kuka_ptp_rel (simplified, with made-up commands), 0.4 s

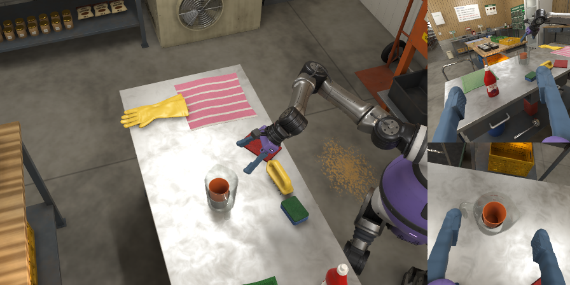R joints 69 112 -51 117 -114 82 61, 352 -657 260, 42 -56 -71, -80 -60 0, 100. L joints 42 33 1 144 -88 70 14, 332 114 364, 33 -94 -7, -94 -33 8, 100. Torso joints 161. Camera 1210 -324 1437, -57 -30 -77, -46 89 -1

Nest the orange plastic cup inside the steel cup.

END
